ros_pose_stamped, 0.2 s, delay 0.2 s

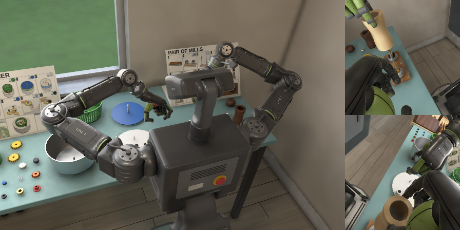R 307 -155 286, -25 0 -97, 1 100 0, 30, tips 18 16 125, 14 76 125, 7 45 63, -10 43 56, -22 42 51. L 302 32 218, -38 1 -92, 3 100 0, 24, tips 17 -19 107, 17 -74 108, 7 -44 74, -10 -41 66, -21 -39 60. Base. Camera -544 342 1079, 68 -30 -67, -35 -94 6
right_pose: {position: {x: 0.3072, y: -0.1546, z: 0.2857}, orientation: {x: -0.003, y: -0.992, z: 0.002, w: 0.125}}
right_gripper: {position: 0.0296}
right_thumb: {thumb_x: 0.0177, thumb_y: 0.0159, thumb_z: 0.1245}
right_index: {index_x: 0.0136, index_y: 0.0763, index_z: 0.1252}
right_middle: {middle_x: 0.0065, middle_y: 0.0447, middle_z: 0.0629}
right_ring: {ring_x: -0.0099, ring_y: 0.0428, ring_z: 0.0562}
right_little: {little_x: -0.0219, little_y: 0.0419, little_z: 0.0512}
left_pose: {position: {x: 0.3021, y: 0.0317, z: 0.2179}, orientation: {x: -0.012, y: -0.981, z: -0.005, w: 0.194}}
left_gripper: {position: 0.0245}
left_thumb: {thumb_x: 0.0166, thumb_y: -0.0195, thumb_z: 0.1068}
left_index: {index_x: 0.0168, index_y: -0.0743, index_z: 0.1080}
left_middle: {middle_x: 0.0065, middle_y: -0.0435, middle_z: 0.0737}
left_ring: {ring_x: -0.0096, ring_y: -0.0406, ring_z: 0.0660}
left_little: {little_x: -0.0210, little_y: -0.0394, little_z: 0.0595}
base: {forward: 0.0000, left: 0.0000, turn_left: 0.000}

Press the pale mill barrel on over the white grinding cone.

right_pose: {position: {x: 0.3077, y: -0.1543, z: 0.2767}, orientation: {x: -0.003, y: -0.992, z: 0.002, w: 0.125}}
right_gripper: {position: 0.0142}
right_thumb: {thumb_x: 0.0167, thumb_y: 0.0489, thumb_z: 0.1155}
right_index: {index_x: 0.0196, index_y: 0.0437, index_z: 0.1154}
right_middle: {middle_x: 0.0065, middle_y: 0.0443, middle_z: 0.0637}
right_ring: {ring_x: -0.0100, ring_y: 0.0430, ring_z: 0.0561}
right_little: {little_x: -0.0215, little_y: 0.0420, little_z: 0.0512}
left_thumb: {thumb_x: 0.0167, thumb_y: -0.0193, thumb_z: 0.1068}
left_index: {index_x: 0.0169, index_y: -0.0744, index_z: 0.1080}
left_middle: {middle_x: 0.0065, middle_y: -0.0431, middle_z: 0.0733}
left_ring: {ring_x: -0.0096, ring_y: -0.0406, ring_z: 0.0655}
left_little: {little_x: -0.0208, little_y: -0.0394, little_z: 0.0595}
